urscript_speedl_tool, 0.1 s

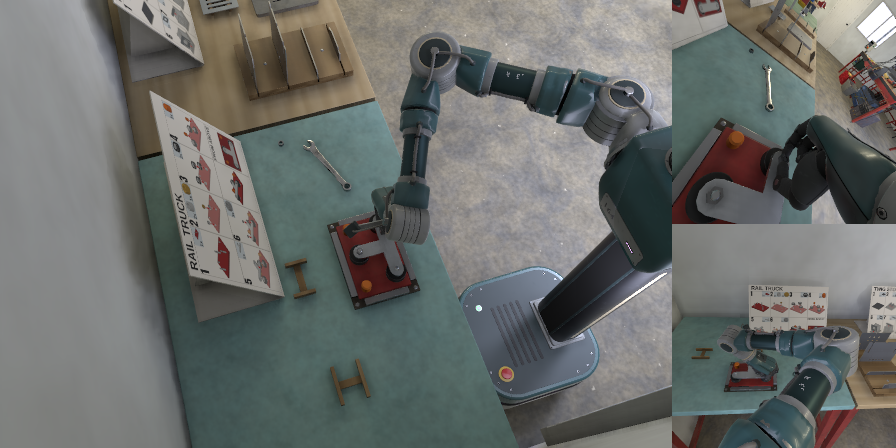R 97 1193 563, -1 100 0, -17 0 99, 2, tips 17 34 106, 18 57 108, 6 45 63, -10 42 56, -22 41 51. Base. Camera 1245, 0 91 42, 100 0 0

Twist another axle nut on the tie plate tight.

speedl(in_tool([0.003, -0.004, -0.002, 0.01, 0.00, 0.04]), a=5)
rq_move(255)
set_thumb([-0.005, -0.043, 0.019])
set_index([-0.006, 0.033, 0.020])
set_middle([0.000, 0.000, 0.000])
set_ring([0.000, 0.000, 0.000])
set_little([0.000, 0.000, 0.000])
set_base([0.000, 0.000, 0.00])
